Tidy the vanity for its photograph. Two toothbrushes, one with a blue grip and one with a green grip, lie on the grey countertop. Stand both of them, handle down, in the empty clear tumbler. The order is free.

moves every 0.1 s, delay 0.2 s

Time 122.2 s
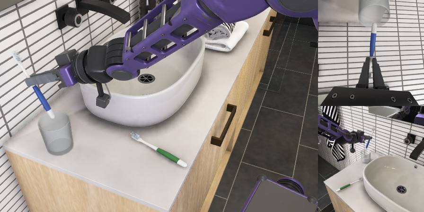C538 R426608410412539529464487408008e541529353

R504529498
R503527498
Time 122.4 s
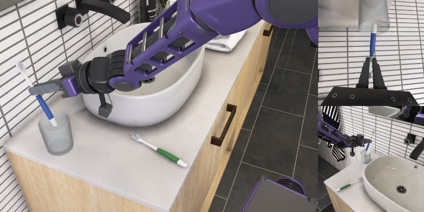C538 R427614409412539529464487408008e539532352

R502522498
R502516499
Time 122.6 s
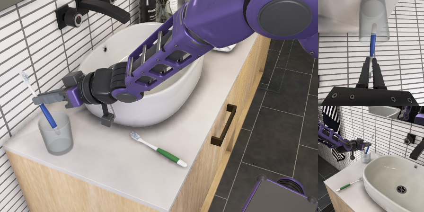C538 R428621408412539529464487408008e537535351

R502510499500500500515e496507496
R501505499
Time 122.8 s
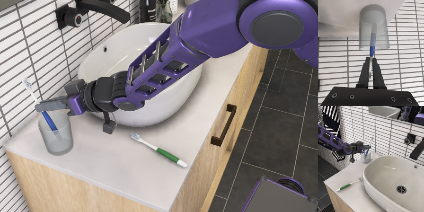C538 R428625408412539529464487408008e535538351

hold
hold
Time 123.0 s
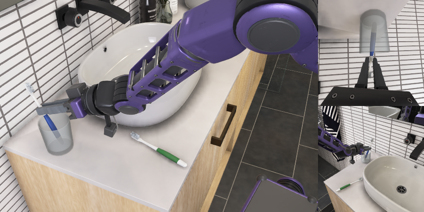C538 R429627408412538529464487408018e534540350

hold
hold
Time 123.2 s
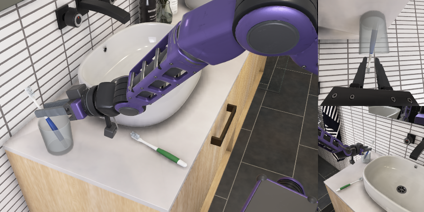C538 R429627408412538529464487408023e534540350

R508497498498501496500
R517494496496502492500
R526492494495503489500
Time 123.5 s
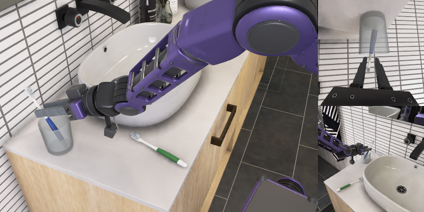C538 R430627408414541529463487408023e535538350

R533495493494503486500
R541496492493503485500
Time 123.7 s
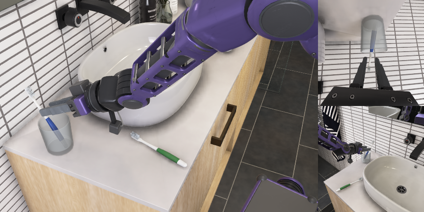C538 R435625406418549529460487409023e539532351

R547499492493504484500
R551503491493504483500
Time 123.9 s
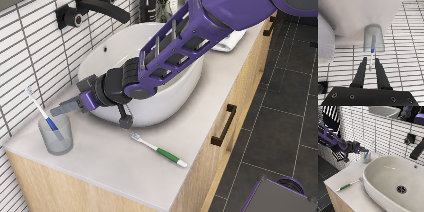C538 R441624405422556529457487410023e542528352

R554507492493504483513
R553511494493503484500
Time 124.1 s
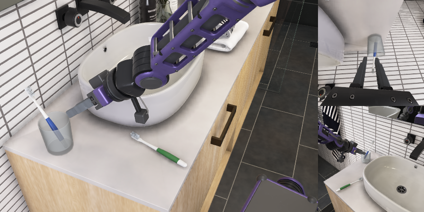C538 R452624403431566528453488412023e548520354

R551515494493503484500
R550520496493504483500
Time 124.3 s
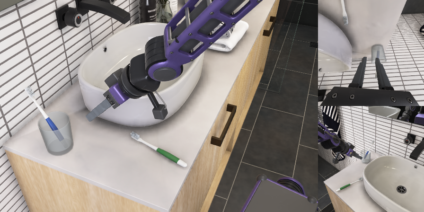C538 R467626401442578525449490415036e558512360

R545524497493504483500
R540526499493504484500
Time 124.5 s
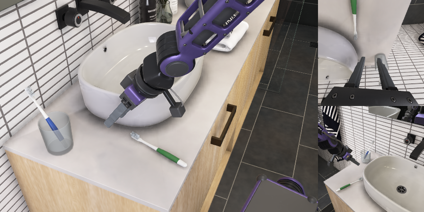C538 R475629400450583523446491416036e561510362

R535525500493504484500
R526523501493503485500
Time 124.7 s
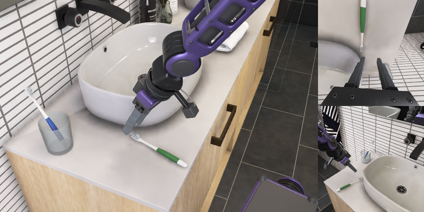C538 R487636400464591519442494419036e563510369

R519520502494503486500
R512515501495502490500
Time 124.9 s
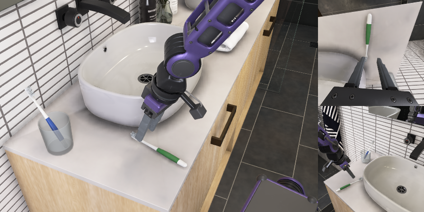C538 R492640399473595516440497420036e563511372

R507511500497501494500
R504506500499501497500
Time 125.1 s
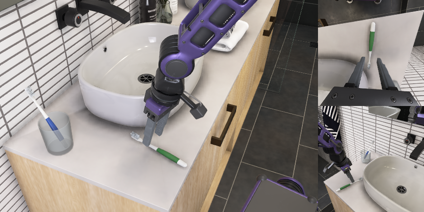C538 R495644400483598513438499422036e562513376

hold
hold
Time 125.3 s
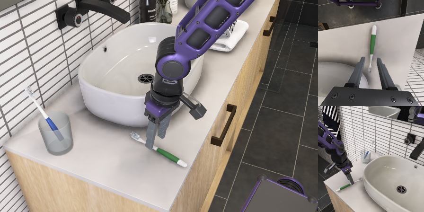C538 R497646400486598511437500422036e560515378

hold
hold
R499507500e497505505
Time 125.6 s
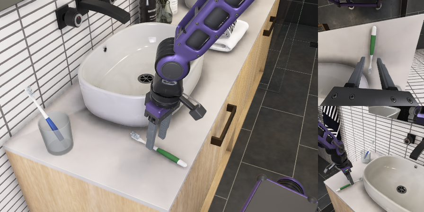C538 R497646400486598511437500422036e560515378

R499514500
R499514500
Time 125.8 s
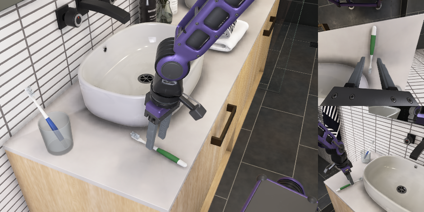C538 R497646400486598511437500422036e560515378

R499509500
R499505500
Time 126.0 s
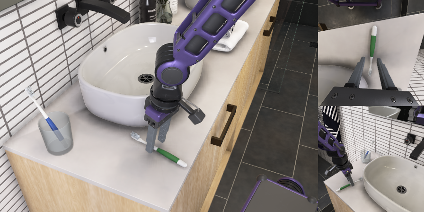C538 R497650400487598511437500422036e559517379

R500502500
hold
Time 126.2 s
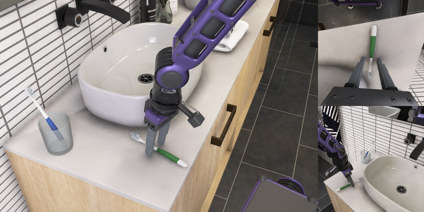C538 R496652400486598511437500422036e557519379

R500500501500500500464
R500500500
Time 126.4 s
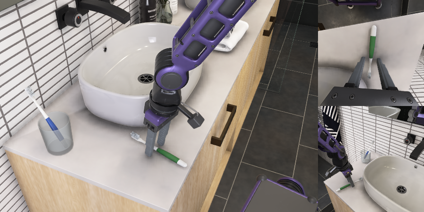C538 R496652400486598511437500422036e557519379

hold
hold
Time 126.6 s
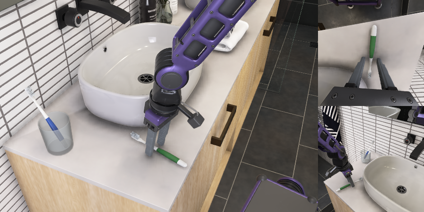C538 R496652400486598511437500422028e557519379

hold
hold
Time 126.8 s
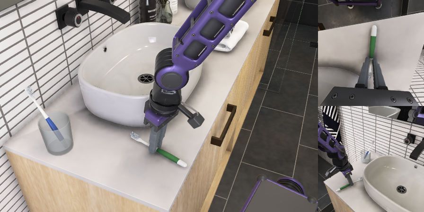C538 R496652400486598511437500422009e557519379

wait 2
R496493499501499503500
R491484497503498507500
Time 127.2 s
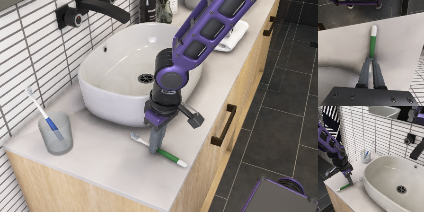C538 R496652400486598511437500422009e557519379

R486477495505498511500
R481472494507497514500
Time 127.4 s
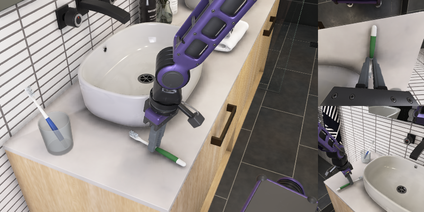C538 R495649399483598512438499422009e558518379

R475468495507497516500
R470464495507497516500
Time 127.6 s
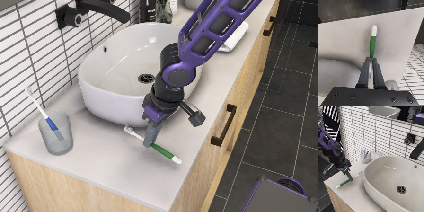C538 R492644398474595516439497421009e560514375

R466462497507497516500
R462461499508497516500
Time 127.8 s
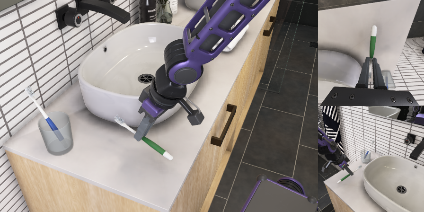C538 R486637397462590520442494419009e562511368

R460462503508497516500
R458463505508497516500
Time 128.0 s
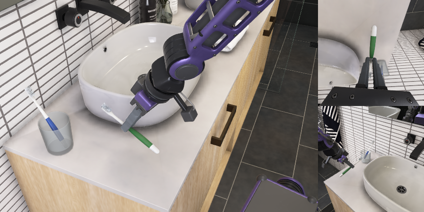C538 R478628397451584524445492417009e563509362

R457466508507497516500
R457470510507496516500
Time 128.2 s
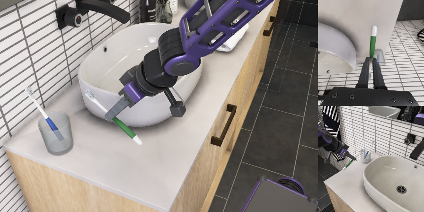C538 R467618398439574528449490415009e562509352

R458474513508497517500
R459478514508497517500
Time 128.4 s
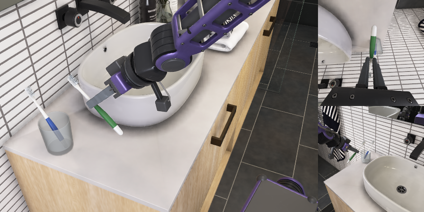C538 R460613399432567530451489413009e560510350

R461483515508497516500
R465488517507497516500
